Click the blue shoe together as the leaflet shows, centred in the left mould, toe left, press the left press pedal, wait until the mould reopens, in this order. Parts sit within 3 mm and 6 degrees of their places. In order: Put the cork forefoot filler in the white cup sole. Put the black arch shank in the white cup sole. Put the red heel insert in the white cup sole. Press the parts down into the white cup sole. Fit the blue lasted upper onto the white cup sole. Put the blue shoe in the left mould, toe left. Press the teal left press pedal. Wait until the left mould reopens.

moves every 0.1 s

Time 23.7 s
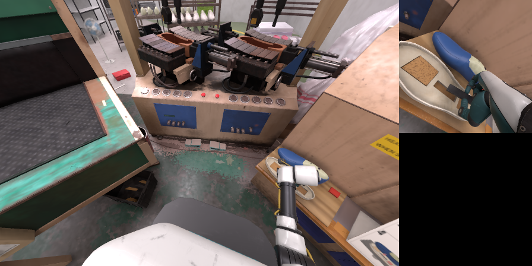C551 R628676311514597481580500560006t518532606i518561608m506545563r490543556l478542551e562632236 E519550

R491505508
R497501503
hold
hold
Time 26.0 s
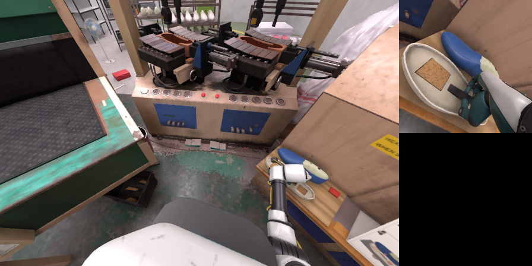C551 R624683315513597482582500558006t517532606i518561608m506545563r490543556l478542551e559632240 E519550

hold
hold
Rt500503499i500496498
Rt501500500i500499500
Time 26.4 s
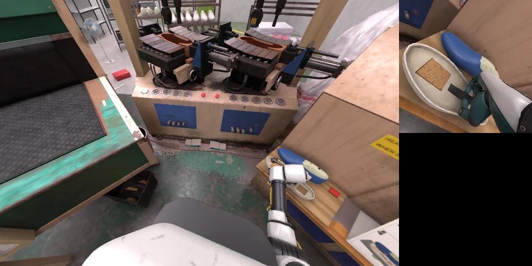C551 R624683315513597482582500558006t517532606i518561608m506545563r490543556l478542551e558632240 E519550

Rt500498500i500502500
Rt500496500i500504500
Rt500496500
Rt500498500i500503500m500499504r500499504l501498502
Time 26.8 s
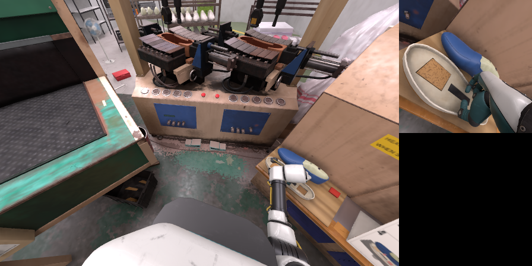C551 R624684315513597482582500558011t517529606i518564608m506545563r490543556l478542551e559632240 E519550

Rm500498507l500499503
Ri499501500m500499508r500498507l501498506
R500496500m500500506r500500504l500499504
R499492500m500500505r500501503
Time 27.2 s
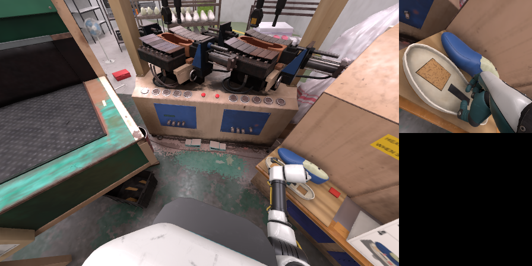C551 R624683315513597482582500558011t517528606i517565608m506544571r490541562l479540556e559632240 E519550

R499491500r500500502l500500502
Ri500500499
hold
Rr500499501l500500501
Rr500499501
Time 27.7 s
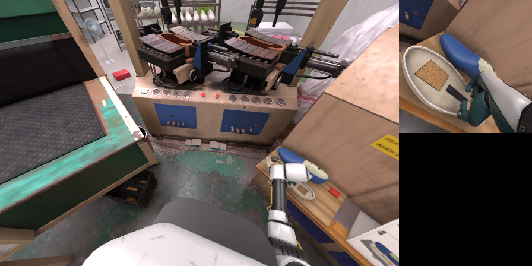C551 R624681315513597482582500558011t517528606i517566607m506543574r490541565l478540558e559632240 E519550

R500495500501500501500t499490500i499512500r500499501
R500491499503499502500t497483509i497521513r500500501l501500501
R503487495506499504500t498479516i498523518r500500501
R509485488507499505500t501483516l501499501
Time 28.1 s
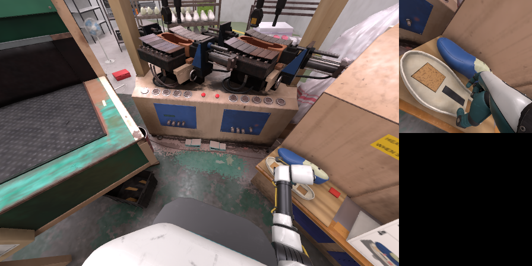C551 R626678314509599488581499558042t515510619i515589623m506543574r490540566l479540559e561632237 E519550

R517487479507499505500t501491509
R525493469505499504500
R530497463504499503500t499498501
R533498460503499503500t500498500
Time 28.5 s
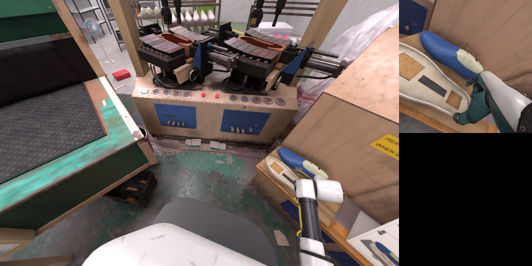C551 R637676301504600496580500560049t516503625i515591626m506543574r490540566l479539560e574630221 E519550

R536498464503499503500t499498500
R540498472503500502500
R545500483503500502500t499500500
R547500497
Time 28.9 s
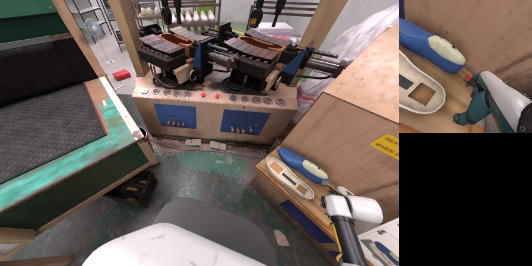C551 R655676291500600500580500560050t515502625i515591626m506543574r490540566l479539560e589620209 E519550

R545500508
R539500513
R531500513
R523500511
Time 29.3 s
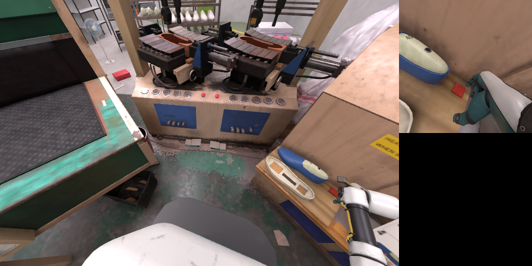C551 R671677295499600500580500560050t515502625i515591626m506543574r490540566l479539560e596616222 E519550

R514499507
hold
hold
hold
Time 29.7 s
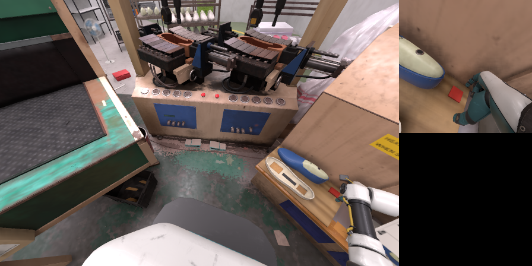C551 R674677297500600500580500560050t515502625i515591626m506543574r490540566l479539560e596615227 E519550

hold
hold
R496505503t500502500i500498500
R494511506t500507500i500493500m500500498r500500498l500501498
R495513506t500502500i500498500m500501500r499500500l500501500
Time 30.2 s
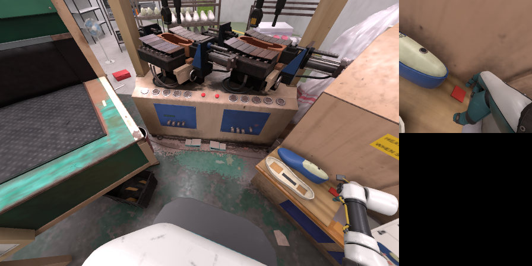C551 R673680298500600500580500560047t515504625i515589626m506543574r490540566l479539559e595616230 E519550

R497511503t500498500i500502500m500500501r500500501l500500501
R498509501r500500501l500499501
R498506499i500503500
R495503497
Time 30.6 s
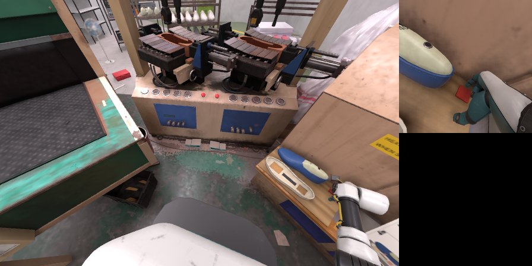C551 R672685299500600500580500560049t515503625i515590626m506543574r490540566l479539560e594617233 E519550

R491500494
R489499492
R490499492
R493499495
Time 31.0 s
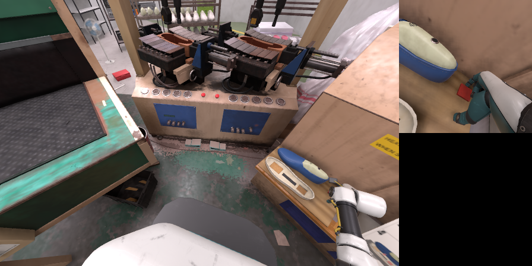C551 R669685296500600500580500560048t515504625i515591626m506543574r490540566l479539560e593619227 E519550

R497499498
R503499500t500498499
R508498502
hold
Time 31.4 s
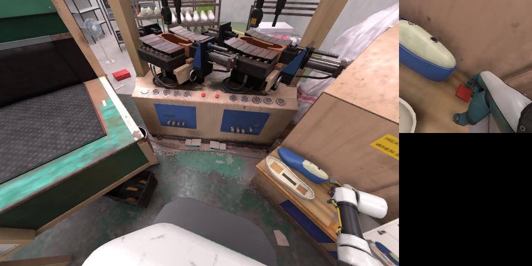C551 R670685296500600500580500560049t515502624i515590626m506543574r490540566l479539560e593618228 E519550

R502498500t499500500
hold
Rt500501501
hold
hold
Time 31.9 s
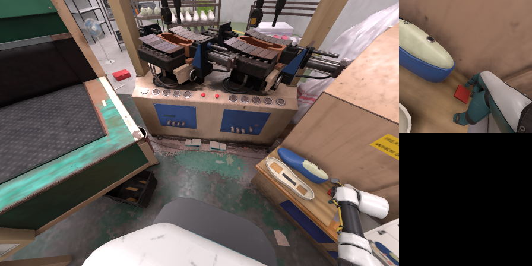C551 R671685296500600500580500560050t515502625i515591626m506543574r490540566l479539560e593618229 E519550

R503498500t501505496i500493491
R507498500500499500500t501509489i500489485
R507498500t501513483i501489483
R505498500t500510485i500498492
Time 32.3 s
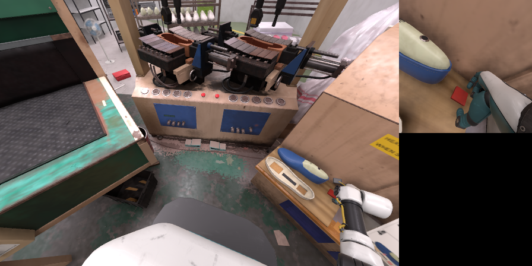C551 R674685296500600500579500561031t517514612i516578610m506543574r490540566l479539560e595617231 E519550

R502498499t500503492i501497496
R500497500t499500500i500499500
R499500500t500504499i501494497m500500498r500500498l500501498
R499504500500499500500t500507498i501493497m500500497r500500497l501500497
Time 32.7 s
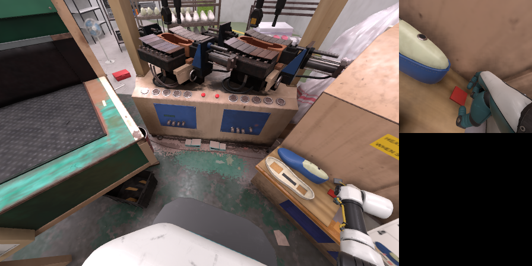C551 R674686296500600500579500561026t516518608i516575607m506543573r490540565l478539559e595616232 E519550

R499506500m500500497r500500497l501501497
R499506500t500498500i499503501m500500502r500500502l500500502
R498505500r500500502l500500502
R498503500m500500502
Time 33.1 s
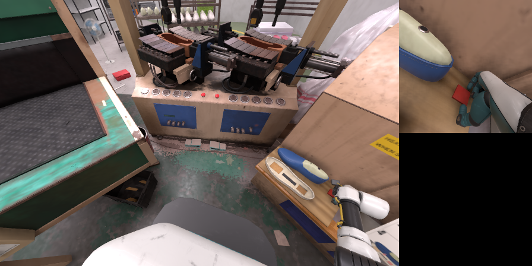C551 R674689296500600500579500562025t516519607i516575607m506543574r490540565l479539559e594616234 E519550

Rr500500501l500500501
Ri500501500
Ri500501500
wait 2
Rt501505500i501495500
hold
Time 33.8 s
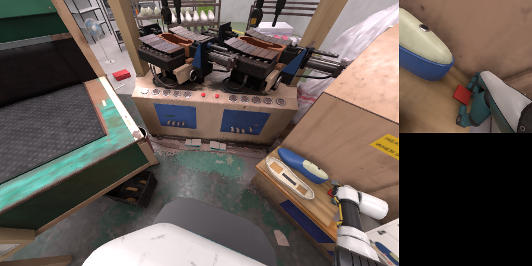C551 R674689296500600500579500562023t517520607i517574608m506543574r490540566l478539560e594616235 E519550

hold
Ri500495500
Rt499497500i500495500
Rt499498499i500499499
Rt500502499i501498499m500500498r500500498l501500498
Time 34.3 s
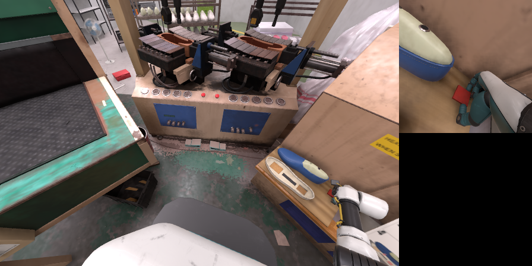C551 R674689296500600500579500562021t516520607i517569608m506543574r490540566l478539560e594616235 E519550

Rt501506498i501497498m500500497r500500497
R499495499m500500497l501500497
R499489499t501506498i501494498m500500497r500500497l501500497
R499481499t500506499m500500497r500500497
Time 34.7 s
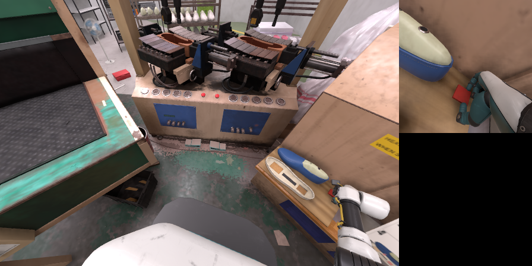C551 R674688296500600500579500562019t517523606i518569607m506543571r490540563l479539557e595616233 E519550

R498474500i501493498m500500497r500500497l500500498
R493473495500500499500m500500497r500500497l500500498
R483475488499500498500m500500497l500500498
R471481482497501498500m500500497r500501497l500501498
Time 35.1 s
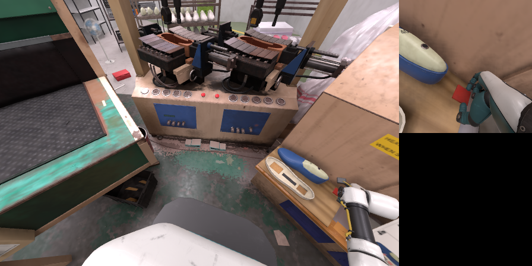C551 R671678294502600499579499562018t517523607i518569607m506543567r490540560l479539554e595617222 E519550

R461489479495501497500
R455496486494500496500m500501497l500501498
R453500501493500495500r499501498
R454501514492501495500
